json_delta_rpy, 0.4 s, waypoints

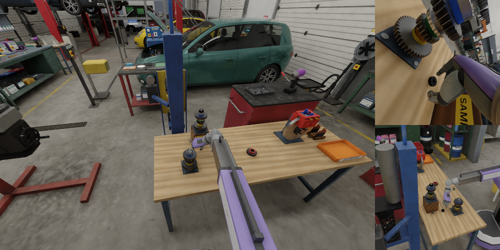R 747 201 52, 33 6 -94, -17 99 0, 26, tips 15 17 122, 15 79 123, 6 36 87, -9 31 78, -18 32 70. Camera 41 182 861, 77 10 -63, 12 -99 0

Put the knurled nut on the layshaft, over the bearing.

{"arm": {"position": {"x": 20.6, "y": 30.6, "z": -26.0}, "rotation": {"roll": 0.0, "pitch": -0.5, "yaw": 0.1}, "thumb": {"thumb_x": 0.1, "thumb_y": -0.3, "thumb_z": 0.0}, "index": {"index_x": -0.2, "index_y": -0.2, "index_z": 0.0}, "middle": {"middle_x": -0.1, "middle_y": 0.0, "middle_z": 0.1}, "ring": {"ring_x": -0.2, "ring_y": 0.0, "ring_z": -0.9}, "little": {"little_x": 0.4, "little_y": 0.3, "little_z": -0.3}}}
